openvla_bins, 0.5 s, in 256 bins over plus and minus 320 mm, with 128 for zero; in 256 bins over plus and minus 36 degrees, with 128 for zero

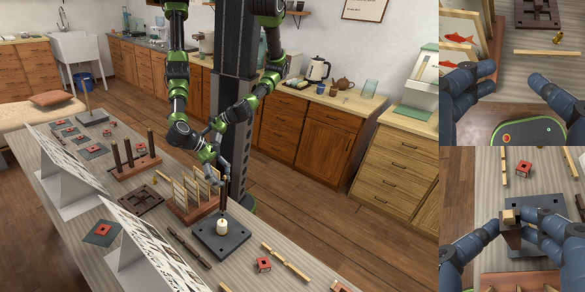R 15 126 913, 49 87 -9, -73 35 -59, 15, tips 0 -17 145, 12 15 146, -12 15 146. L -68 4 1114, -54 84 -6, -70 -40 59, 33, tips 0 25 146, 12 -24 147, -12 -24 146. Base. Camera 795, 4 -84 -54

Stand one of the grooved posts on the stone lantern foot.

127 132 131 128 129 129 1 128 128 128 128 128 128 128 128 128 128 128 128 128 128 128 66 128 128 128 128 128 128 128 128 128 128 128 128
